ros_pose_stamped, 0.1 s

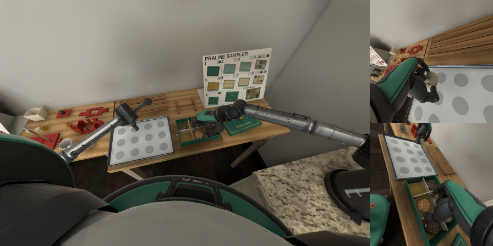R 396 -22 83, -12 8 -99, 45 89 1, 31, tips 15 15 124, 15 78 125, 6 43 71, -10 41 63, -21 39 57. L 383 329 73, 0 1 -100, -57 -83 0, 26, tips 16 -19 106, 16 -75 108, 6 -45 67, -10 -41 60, -21 -40 54. Base. Head 8 56. Camera 73 10 611, 56 8 -83, 14 -99 0
right_pose: {position: {x: 0.3959, y: -0.0219, z: 0.0833}, orientation: {x: -0.228, y: -0.971, z: -0.023, w: 0.068}}
right_gripper: {position: 0.0311}
right_thumb: {thumb_x: 0.0147, thumb_y: 0.0145, thumb_z: 0.1241}
right_index: {index_x: 0.0149, index_y: 0.0778, index_z: 0.1253}
right_middle: {middle_x: 0.0061, middle_y: 0.0435, middle_z: 0.0706}
right_ring: {ring_x: -0.0098, ring_y: 0.0409, ring_z: 0.0628}
right_little: {little_x: -0.0210, little_y: 0.0394, little_z: 0.0565}
left_pose: {position: {x: 0.3834, y: 0.3290, z: 0.0730}, orientation: {x: -0.955, y: 0.296, z: 0.002, w: 0.002}}
left_gripper: {position: 0.0255}
left_thumb: {thumb_x: 0.0164, thumb_y: -0.0191, thumb_z: 0.1064}
left_index: {index_x: 0.0163, index_y: -0.0748, index_z: 0.1076}
left_middle: {middle_x: 0.0062, middle_y: -0.0446, middle_z: 0.0669}
left_ring: {ring_x: -0.0098, ring_y: -0.0407, ring_z: 0.0596}
left_little: {little_x: -0.0214, little_y: -0.0404, little_z: 0.0541}
base: {forward: 0.0000, left: 0.0000, turn_left: 0.000}
head: {pan: 0.139, tilt: 0.971}

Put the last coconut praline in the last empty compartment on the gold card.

right_pose: {position: {x: 0.4156, y: -0.0518, z: 0.1062}, orientation: {x: -0.229, y: -0.972, z: -0.017, w: 0.048}}
right_gripper: {position: 0.0321}
right_thumb: {thumb_x: 0.0149, thumb_y: 0.0149, thumb_z: 0.1241}
right_index: {index_x: 0.0149, index_y: 0.0787, index_z: 0.1253}
right_middle: {middle_x: 0.0061, middle_y: 0.0435, middle_z: 0.0731}
right_ring: {ring_x: -0.0099, ring_y: 0.0409, ring_z: 0.0648}
right_little: {little_x: -0.0210, little_y: 0.0394, little_z: 0.0580}
left_pose: {position: {x: 0.3871, y: 0.2892, z: 0.0816}, orientation: {x: -0.929, y: 0.369, z: 0.001, w: 0.000}}
left_gripper: {position: 0.0217}
left_thumb: {thumb_x: 0.0162, thumb_y: -0.0210, thumb_z: 0.1062}
left_index: {index_x: 0.0166, index_y: -0.0717, index_z: 0.1068}
left_middle: {middle_x: 0.0062, middle_y: -0.0446, middle_z: 0.0668}
left_ring: {ring_x: -0.0099, ring_y: -0.0409, ring_z: 0.0593}
left_little: {little_x: -0.0210, little_y: -0.0401, little_z: 0.0545}
base: {forward: 0.0000, left: 0.0001, turn_left: 0.000}
